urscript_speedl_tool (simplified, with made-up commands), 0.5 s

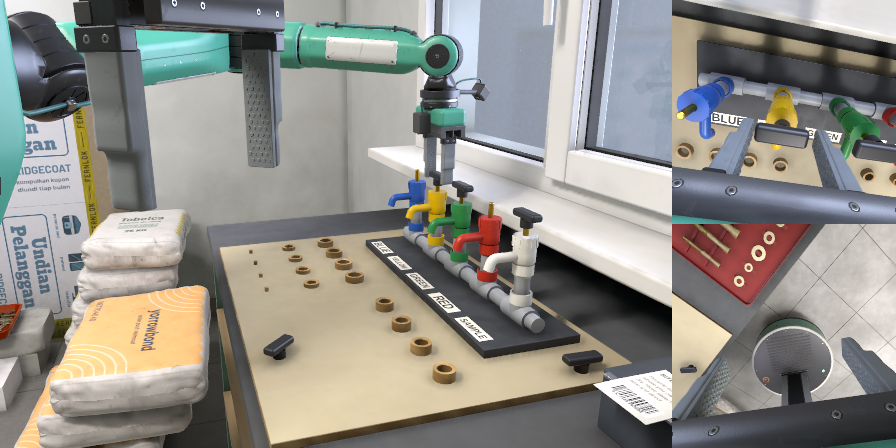R -75 58 326, 0 100 0, -41 0 -91, 110. L 184 211 1035, 1 100 1, 27 1 -96, 59. Base. Camera 403, 0 28 96, 100 2 0

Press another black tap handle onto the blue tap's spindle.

right: speedl(in_tool([0.000, 0.000, 0.000, 0.00, 0.00, 0.00]), a=5)
right: rq_move(0)
left: speedl(in_tool([-0.097, 0.071, -0.035, 0.00, 0.00, 0.21]), a=5)
left: rq_move(114)
set_base([-0.001, 0.000, 0.001])
